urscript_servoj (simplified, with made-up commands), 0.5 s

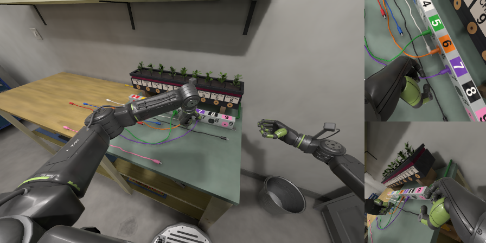R joints 37 60 -41 83 144 -41 1, 545 -242 110, -3 98 -21, 100 3 -1, 8, tips 17 30 106, 18 64 107, 6 44 74, -10 40 66, -22 39 60. L joints 78 22 -73 90 58 -94 153, 572 41 83, 30 -57 -76, -20 -82 54, 9, tips 18 -30 106, 18 -64 108, 7 -44 74, -10 -41 66, -21 -39 60. Torso joints 390. Base. Camera 104 15 505, 72 15 -68, 20 -98 0
right: servoj([0.6478, 1.0423, -0.7171, 1.4537, 2.5167, -0.7191, 0.0102])
right: rq_move(233)
right: set_thumb([0.017, 0.030, 0.106])
right: set_index([0.018, 0.064, 0.107])
right: set_middle([0.006, 0.044, 0.074])
right: set_ring([-0.010, 0.040, 0.066])
right: set_little([-0.022, 0.039, 0.060])
left: servoj([1.3558, 0.3815, -1.2823, 1.5624, 1.0134, -1.6386, 2.6706])
left: rq_move(231)
left: set_thumb([0.018, -0.030, 0.106])
left: set_index([0.018, -0.064, 0.108])
left: set_middle([0.007, -0.044, 0.074])
left: set_ring([-0.010, -0.041, 0.066])
left: set_little([-0.021, -0.039, 0.060])
set_torso([0.390])
set_base([0.000, 0.000, 0.0000])

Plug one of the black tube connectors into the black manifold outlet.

right: servoj([0.6487, 1.0423, -0.7176, 1.4543, 2.5162, -0.7186, 0.0111])
right: rq_move(232)
right: set_thumb([0.017, 0.029, 0.107])
right: set_index([0.017, 0.064, 0.107])
right: set_middle([0.006, 0.044, 0.075])
right: set_ring([-0.010, 0.041, 0.066])
right: set_little([-0.021, 0.039, 0.060])
left: servoj([1.3700, 0.3662, -1.3520, 1.6088, 0.9637, -1.4984, 2.4072])
left: rq_move(232)
left: set_index([0.018, -0.064, 0.109])
left: set_ring([-0.010, -0.041, 0.065])
left: set_little([-0.021, -0.039, 0.059])
set_base([0.000, 0.000, -0.0001])
